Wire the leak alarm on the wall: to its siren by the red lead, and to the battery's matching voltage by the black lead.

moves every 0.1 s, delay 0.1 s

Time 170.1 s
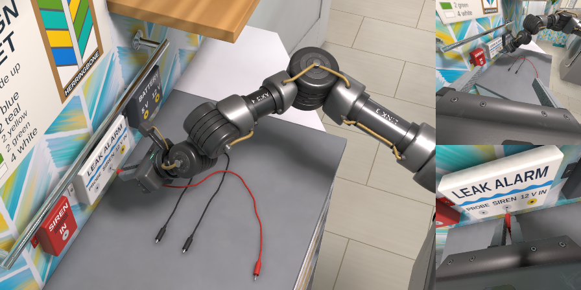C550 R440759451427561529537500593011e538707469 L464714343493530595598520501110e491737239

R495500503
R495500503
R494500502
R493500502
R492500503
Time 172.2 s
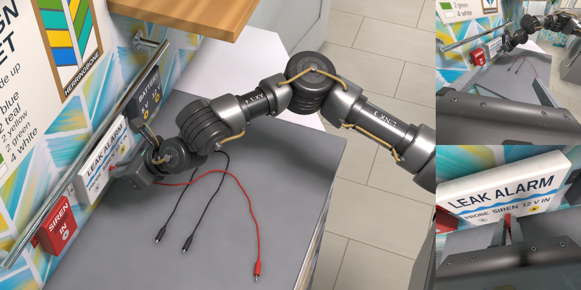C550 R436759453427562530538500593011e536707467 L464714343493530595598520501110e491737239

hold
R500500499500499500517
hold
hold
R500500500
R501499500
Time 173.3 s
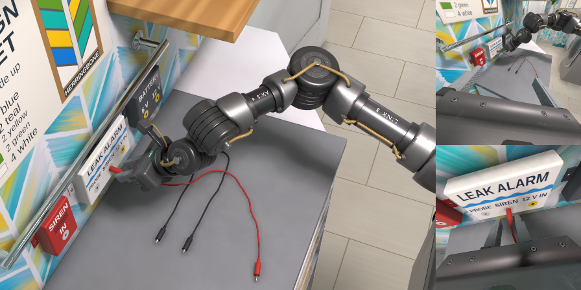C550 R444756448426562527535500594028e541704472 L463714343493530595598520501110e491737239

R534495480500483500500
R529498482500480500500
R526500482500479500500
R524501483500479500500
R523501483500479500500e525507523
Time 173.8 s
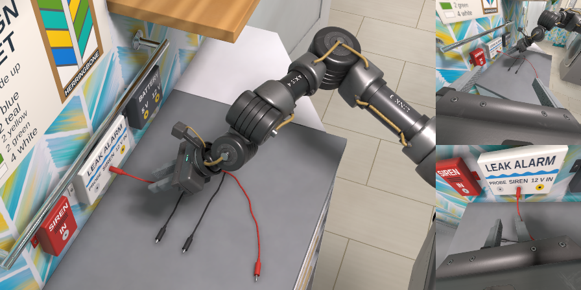C550 R460754439421561503504500600028e553706486 L464714343493530595598520501110e491737239

R522502484500480499500
R522502484500479500500
R521503485500479500500
R521502486500479500500
R521503486499480500500
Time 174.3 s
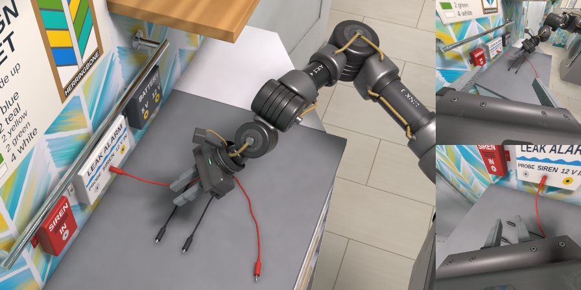C550 R471755431425561475468499595028e564711496 L464714343493530595598520501110e491737239

R521503485499480500500
R521504485500479500500
R521505486500479500500
R521506487500480500500
R522506487500480500500
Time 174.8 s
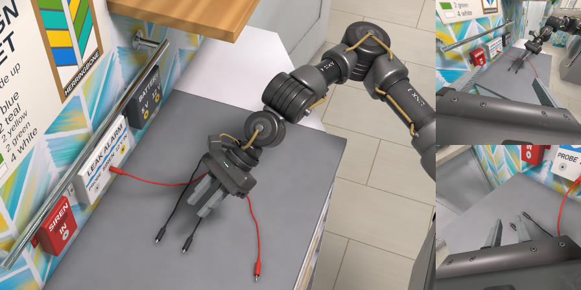C550 R482757423439561450436499577028e571717501 L464714343493530595598520501110e491737239

R522506487500480500500
R522507487500480499500e503502502
R523509486500480499500e501502501
R524510486500479500500e500503501
R525512486500479500500
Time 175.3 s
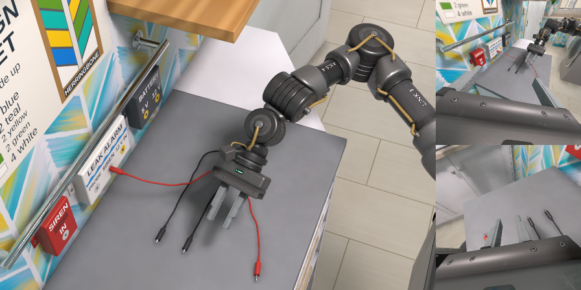C550 R494761417460562432413499550028e572719502 L464714343493530595598520501110e491737239

R525512487500480500500
R526517486500480500500
R527521486500480499500
R525529487500484499500
R522534489500489500500
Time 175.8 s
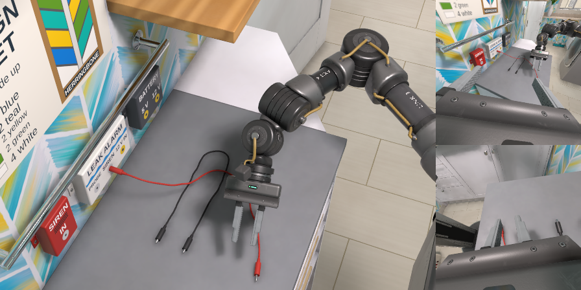C550 R508769410487562423401499516028e569723501 L464714343493530595598520501110e491737239

R515532492500494500500
R507524496
R502513499
R501505500500500500500
hold
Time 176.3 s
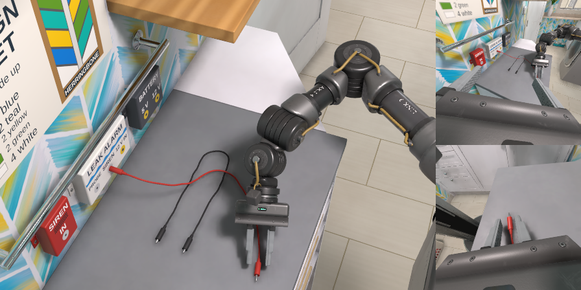C550 R513782407493562422400499509028e569729500 L464714343493530595598520501110e491737239

hold
hold
R499502499500502500500
R498505498500504499500
R499507498500504499500
R500508499500504500500
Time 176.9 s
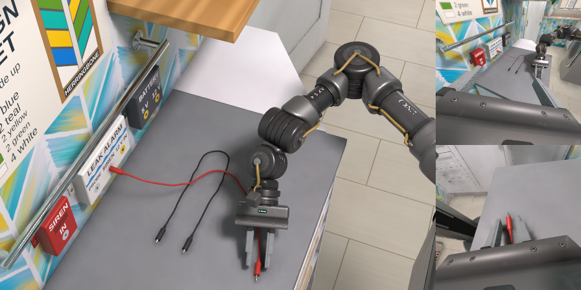C550 R513784406490562422401500512028e569730500 L464714343493530595598520501110e491737239

R500506500500502500500
R500504500
hold
hold
R500500500500500500472
hold
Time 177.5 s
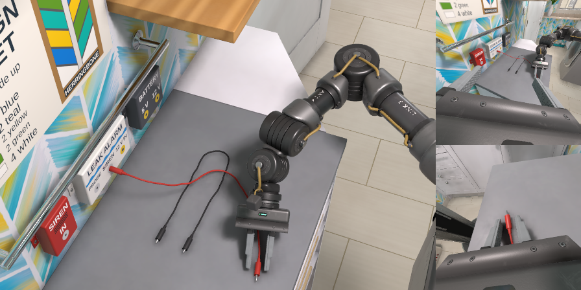C550 R513785406489562422401500514028e569731501 L464714343493530595598520501110e491737239

hold
hold
hold
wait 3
R500492499
R498482499500501500500e500488501
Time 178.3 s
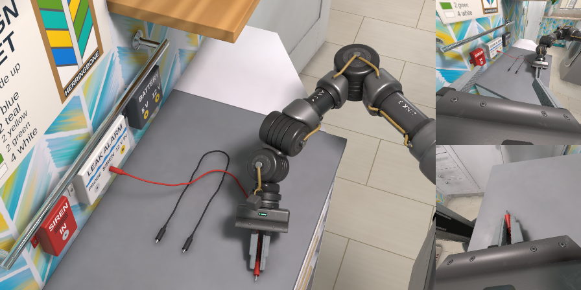C550 R512785406489562422401500514010e569731501 L464714343493530595598520501110e491737239

R491470498500505500500e500480501
R484463498500510500500e500479500
R477463497500515500500
R473470496500519500500
R471477496500520500500
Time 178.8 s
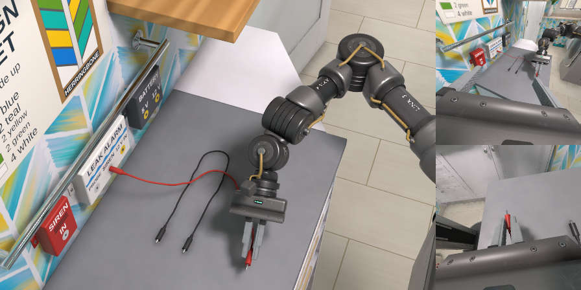C550 R505769405476562425405500530010e568722500 L464714343493530595598520501110e491737239

R471482497500520501500
R471485497500520501500
R471488497500520500500
R471490498500520500500
R472491499500520500500
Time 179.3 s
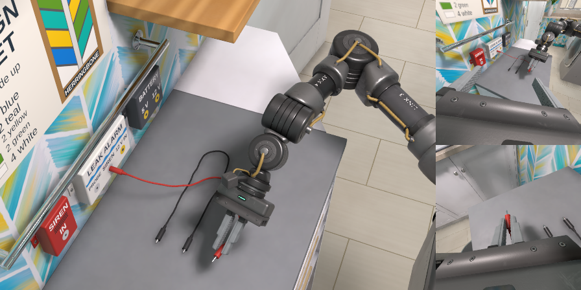C550 R490761403452562438421500562010e561717495 L464714343493530595598520501110e491737239

R473493499500520500500
R473494499500520501500
R473495500500520501500e478483478
R474496500500520500500e477481475
R474496500500520500500
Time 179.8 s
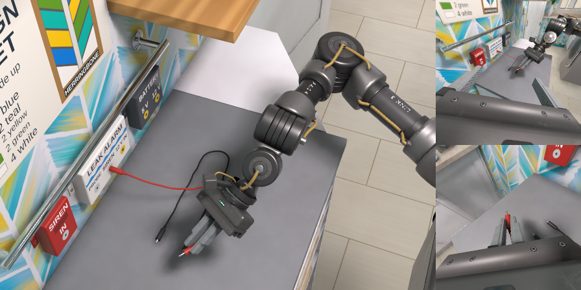C550 R476758403433562459448500585010e550710485 L464714343493530595598520501110e491737239

R474497501501520500500
R474497501501520500500
R473498501500520500500
R473499501500520500500
R473499502501520500500
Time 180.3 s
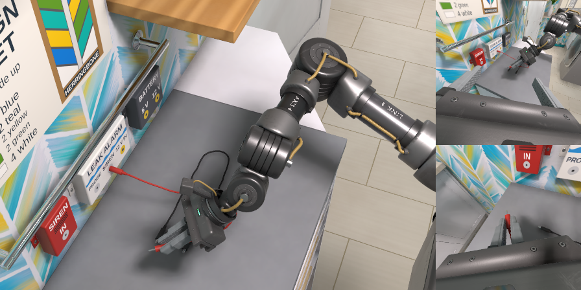C550 R462756403423562485481501598010e538703468 L464714343493530595598520501110e491737239

R472499502501520500500
R471500502500520500500
R469501503500520500500
R466502503500520500500
R462503504500520500500
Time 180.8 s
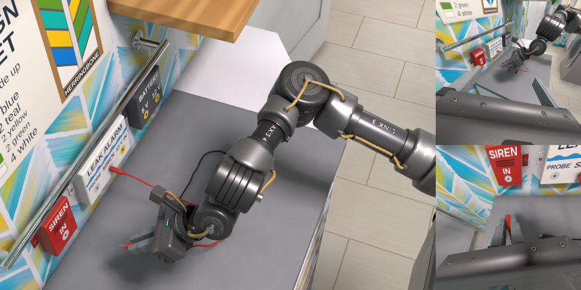C550 R446756404422562513516500599010e528701445 L464714343493530595598520501110e491737239

R460504506501518500500
R461504507501512500500
R466504507
R475504506
R483503506
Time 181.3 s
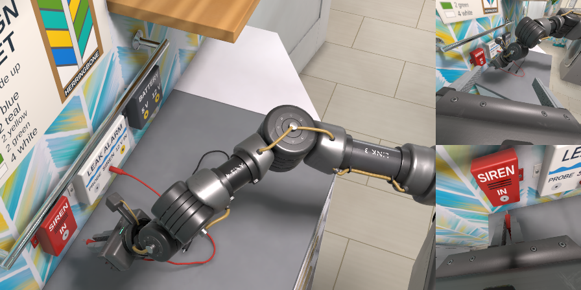C550 R427758406427562530537499593010e522706426 L463714343493530595598520501110e491737239

R492502503
hold
hold
hold
R500500501
